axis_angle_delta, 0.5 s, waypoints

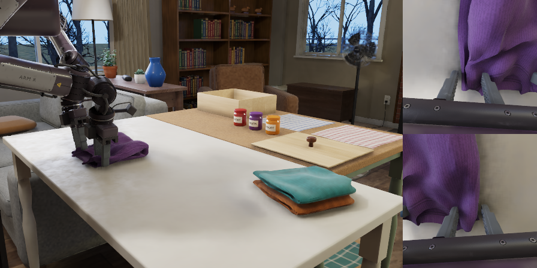R 216 -83 23, 2 21 -98, 0 -98 -21, 39. L 218 74 22, 4 -21 -98, -2 -98 21, 40. Base. Camera -202 -1057 367, 61 75 -26, 78 -63 0

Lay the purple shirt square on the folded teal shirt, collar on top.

right position: 0.0 0.0 -0.6; rotation: -0.47 -0.80 -0.38 0.1
left position: 0.0 -0.1 -0.5
base: 0.0 0.0 0.0
